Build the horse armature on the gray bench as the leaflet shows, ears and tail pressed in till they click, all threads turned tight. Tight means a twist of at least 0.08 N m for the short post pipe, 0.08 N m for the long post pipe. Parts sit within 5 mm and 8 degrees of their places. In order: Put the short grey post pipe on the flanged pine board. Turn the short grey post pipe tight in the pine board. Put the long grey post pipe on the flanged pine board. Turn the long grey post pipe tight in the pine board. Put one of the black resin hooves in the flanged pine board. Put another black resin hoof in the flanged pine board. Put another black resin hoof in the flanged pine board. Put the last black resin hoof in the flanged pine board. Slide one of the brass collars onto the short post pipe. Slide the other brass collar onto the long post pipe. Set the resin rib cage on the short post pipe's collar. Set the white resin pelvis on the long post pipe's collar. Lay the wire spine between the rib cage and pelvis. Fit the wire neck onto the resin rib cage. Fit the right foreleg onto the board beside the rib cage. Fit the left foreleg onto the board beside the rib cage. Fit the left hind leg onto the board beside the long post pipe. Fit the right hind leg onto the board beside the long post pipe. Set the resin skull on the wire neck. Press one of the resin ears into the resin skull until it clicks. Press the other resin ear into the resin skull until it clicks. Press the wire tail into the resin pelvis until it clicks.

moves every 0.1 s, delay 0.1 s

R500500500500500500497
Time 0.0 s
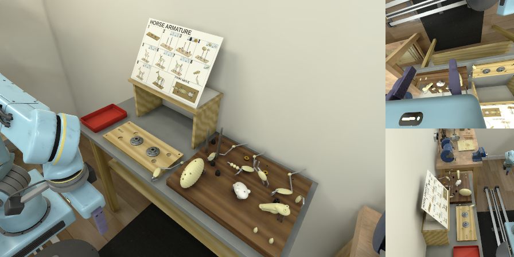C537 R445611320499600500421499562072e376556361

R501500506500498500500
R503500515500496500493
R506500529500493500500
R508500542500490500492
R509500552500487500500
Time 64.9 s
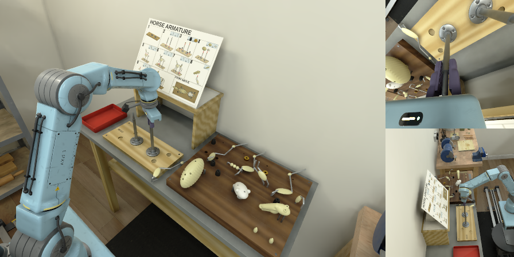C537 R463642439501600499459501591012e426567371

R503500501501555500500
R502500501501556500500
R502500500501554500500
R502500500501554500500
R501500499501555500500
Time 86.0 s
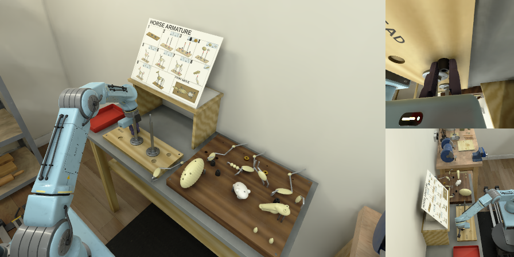C537 R439680472520597484562500579021e413599407

R500500500500500500500
hold
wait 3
R500500500500500500510
R500500500500500500509
hold
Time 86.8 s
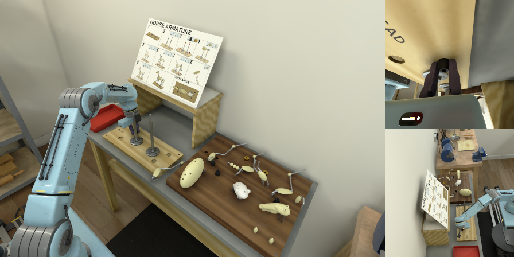C537 R439680472520596483562500579021e413599407

hold
R500500500
R501495501
R501488502
R500478500
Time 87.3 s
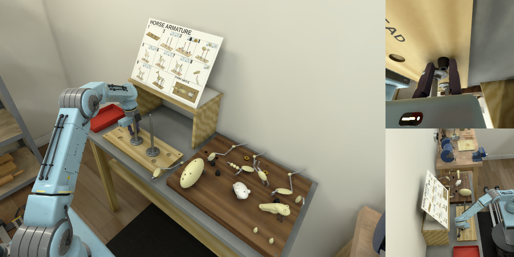C537 R439677472520597484562500579030e413599407

R497470495
R492463488
R486459481500499500500
R482455475
R482453472
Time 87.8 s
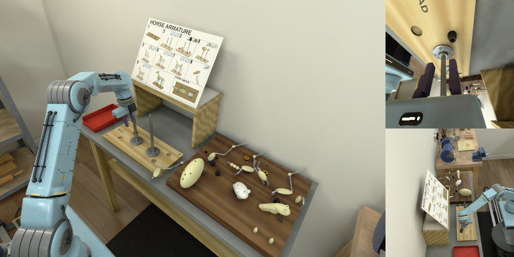C537 R435660466521597484561500579030e411589400

R488455471500499501500
R496461470500498501500
R507469469500497502500
R515476468500496502500
R528485468501495502500
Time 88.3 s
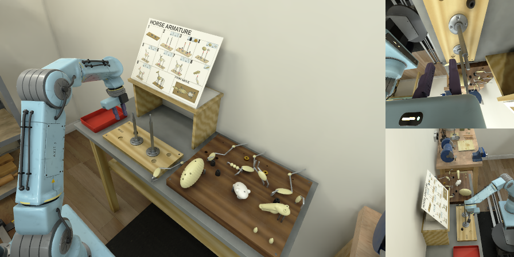C537 R434639449519597486558501582030e409572381

R538491466501494503500
R544495465501493504500
R548498465502492504500
R548500466502493503500
R549500465501493503500
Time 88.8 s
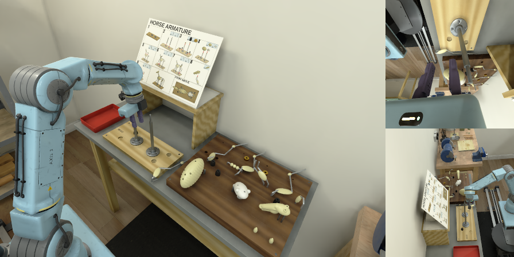C537 R460636430514599491546502589030e419563364

R549500465501492503500
R548500465502493503500
R548500465502493503500
R548499466502493503500
R549500465502493504500
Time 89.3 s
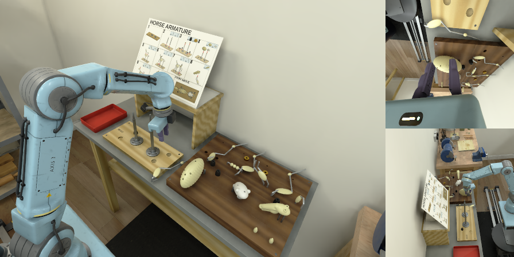C537 R487636412508600495532502595030e429562358

R549500464501492504500
R548501467501492503500
R547503469502493503503
R545508476502494502500
R540513487501495502500
